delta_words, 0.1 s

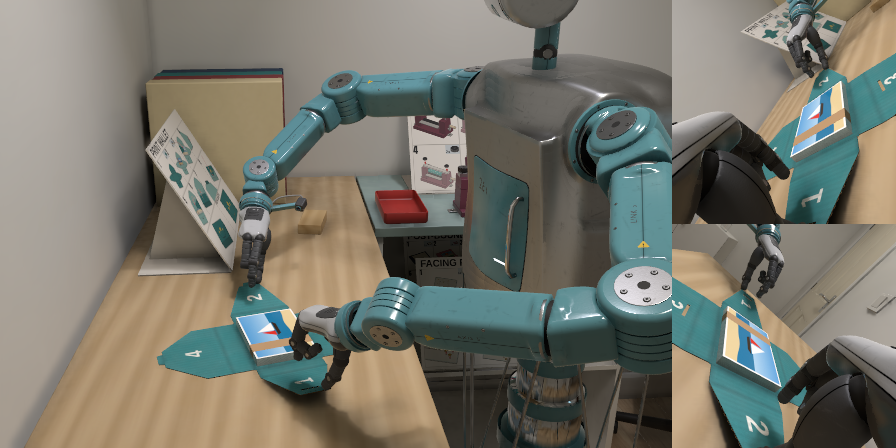R -154 546 1214, -4 94 -34, -8 -34 -94, 30, tips 14 14 124, 15 76 125, 7 44 75. L -36 541 894, -24 94 24, 67 34 -67, 31, tips 14 -14 125, 15 -76 125, 6 -43 74. Base. Camera 590, 0 34 94, 100 0 0

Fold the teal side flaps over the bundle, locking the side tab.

R right 2 up 11 near 6 tipright 1 close 15t503507500i501500500m500500500 L left 2 up 14 away 6 tipaway 0 close 16t503491500i500500500m500500500 B500500500
